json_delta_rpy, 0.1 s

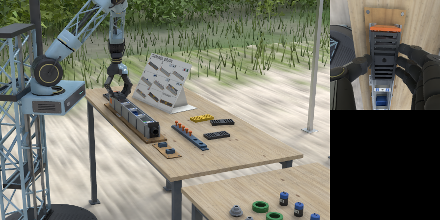R 281 513 100, 2 2 -100, 86 52 3, 51, tips 0 -39 176, 30 35 178, 0 35 178, -30 35 178. Base. Camera 990 -2409 925, -14 94 -30, 99 15 0

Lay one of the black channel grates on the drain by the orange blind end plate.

{"arm": {"grip": 0.35, "thumb": {"thumb_x": 0.0, "thumb_y": -6.1, "thumb_z": 1.0}, "index": {"index_x": 0.0, "index_y": 4.1, "index_z": 0.5}, "middle": {"middle_x": 0.0, "middle_y": 3.7, "middle_z": 0.5}, "ring": {"ring_x": 0.0, "ring_y": 3.7, "ring_z": 0.5}}}
